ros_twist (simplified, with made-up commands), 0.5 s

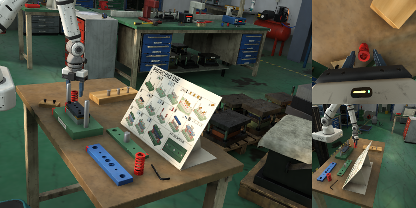R 448 60 65, 0 1 -100, 77 -63 0, 53. Base. Camera 40 -1427 652, 47 80 -37, 88 -46 11

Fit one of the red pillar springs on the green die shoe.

twist: {linear: {x: 0.000, y: 0.001, z: 0.000}, angular: {x: 0.00, y: 0.00, z: 0.02}}
gripper: {position: 0.001}
cmd_vel: {linear: {x: 0.000, y: 0.000}, angular: {z: 0.000}}
